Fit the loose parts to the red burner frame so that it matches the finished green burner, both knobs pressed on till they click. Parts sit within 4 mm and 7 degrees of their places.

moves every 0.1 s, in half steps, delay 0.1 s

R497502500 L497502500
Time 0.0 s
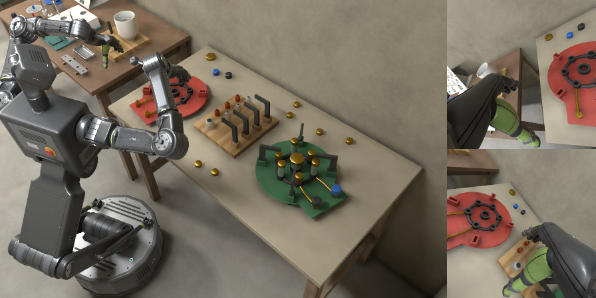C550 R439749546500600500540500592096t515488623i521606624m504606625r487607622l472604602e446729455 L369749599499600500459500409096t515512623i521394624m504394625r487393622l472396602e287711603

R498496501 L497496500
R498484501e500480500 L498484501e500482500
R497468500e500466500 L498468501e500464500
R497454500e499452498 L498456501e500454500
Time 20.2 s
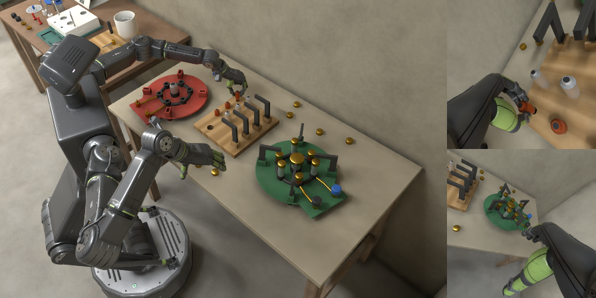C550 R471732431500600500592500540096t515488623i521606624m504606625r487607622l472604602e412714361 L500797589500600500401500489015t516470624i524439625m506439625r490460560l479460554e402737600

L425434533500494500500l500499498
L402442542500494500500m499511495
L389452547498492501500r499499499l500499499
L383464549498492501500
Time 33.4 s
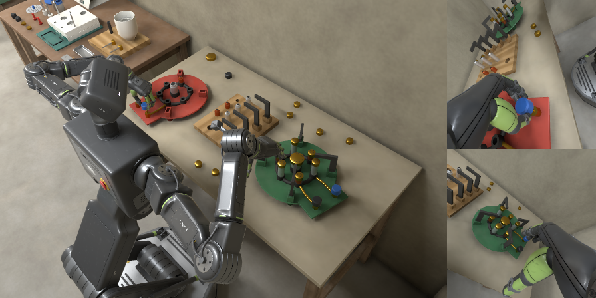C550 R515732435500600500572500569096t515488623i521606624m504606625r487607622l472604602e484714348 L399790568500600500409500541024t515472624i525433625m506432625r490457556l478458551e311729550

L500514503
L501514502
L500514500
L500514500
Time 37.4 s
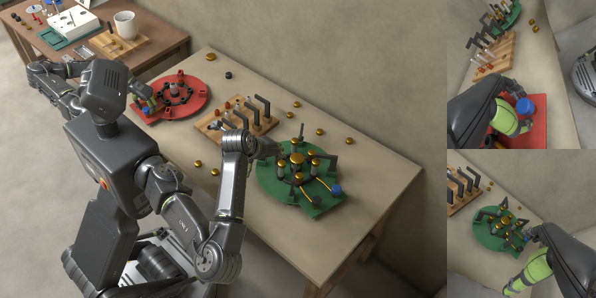C550 R515732435500600500572500569096t515488623i521606624m504606625r487607622l472604602e484714348 L399795568500600500409500541041t514481624i524425626m506426625r490460564l478461558e312729551

L537440503500490500500t500496500l500500501
L576454510500480500500t500497499i500503499
L614468515500470500500t501490498i500506499m500505499r500499498l500500499
L633486518500464500500t500498500i500502500m500501500r500499500l501500500
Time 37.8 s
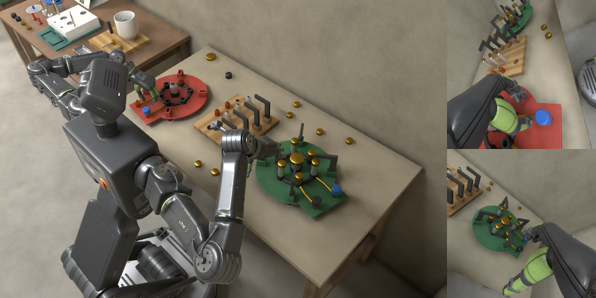C550 R515732435500600500572500569096t515488623i521606624m504606625r487607622l472604602e484714348 L407782569500600500405500533031t515477624i524431626m506430625r490460566l479461560e315729554

L638502518500462500500t500494499i500503499m500503499r500500499l500500498
L638510518499462498500t499503501i500497500m501498500r500500501l500500501e613498562
L638512518500462497500e620494552
L638514518502462499500t500504501m500498501r500500501e625496541
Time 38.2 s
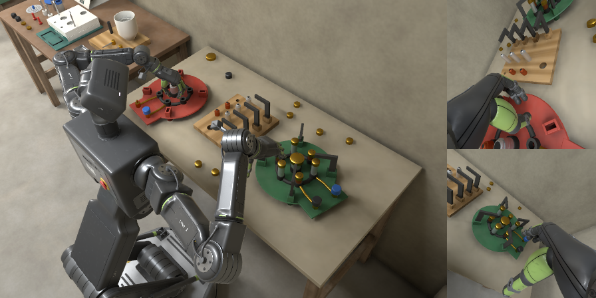C550 R515732435500600500572500569096t515488623i521606624m504606625r487607622l472604602e484714348 L436781572499600499400499506022t515471623i524435625m506433624r490460565l479461559e337729568

L635516517502462499500e631500530
L636516519502462499500
L633522518502462499500
L620534518502464499500
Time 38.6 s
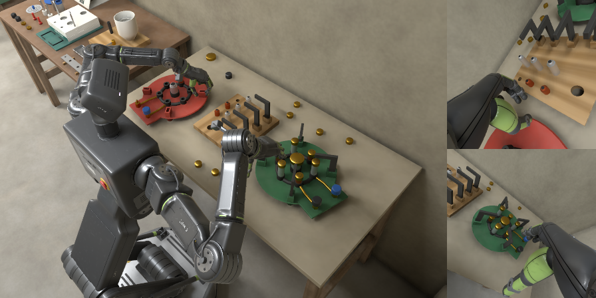C550 R516732435500600500572500569096t515488623i521606624m504606625r487607622l472604602e484714348 L465784576500600499402499478028t515475624i524432625m506431625r490460566l478461560e366729575

L601542514502470499500
L569546510502480499500
L536542506502488499500
L512528504
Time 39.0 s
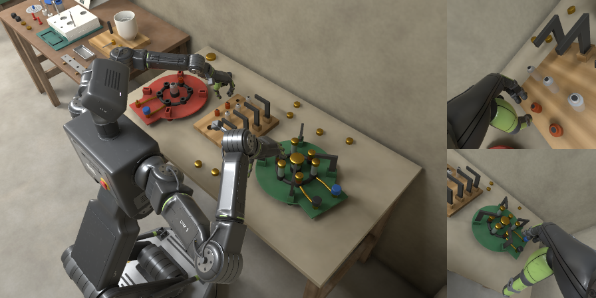C550 R516732435500600500572500569096t515488623i521606624m504606625r487607622l472604602e484714348 L488791578500600499409500458028t515475624i524432625m506431625r490460566l478461560e389733572

L501512502
hold
hold
hold
